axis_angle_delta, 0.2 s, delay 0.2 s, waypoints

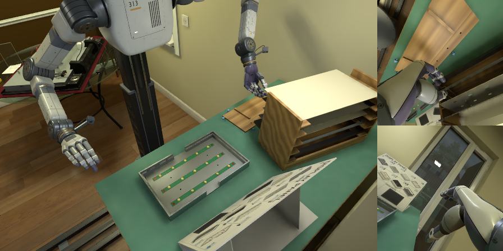R 418 -420 172, 82 7 -57, 57 5 82, 96, tips 15 -12 123, 21 106 124, 4 106 125, -13 107 122, -28 104 102. L 490 340 144, 94 -25 -22, 21 -3 98, 17, tips 15 -31 124, 24 -63 125, 6 -62 125, -10 -40 66, -21 -39 59. Base. Camera 993 -451 763, -60 43 -68, 62 79 -5

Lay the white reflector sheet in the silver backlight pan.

right position: 0.1 0.1 0.0; rotation: -0.38 0.58 -0.72 0.1; thumb: 0.0 0.0 0.0; ring: 0.0 0.0 0.0; little: 0.0 0.0 0.0
left position: 4.7 7.0 -0.2; rotation: 0.42 -0.14 -0.90 0.7; thumb: 0.0 0.0 0.0; index: 0.0 0.0 0.1; middle: 0.1 -0.1 0.0; ring: 0.0 0.0 -0.1; little: 0.0 0.0 0.0
base: 0.0 -0.1 0.0
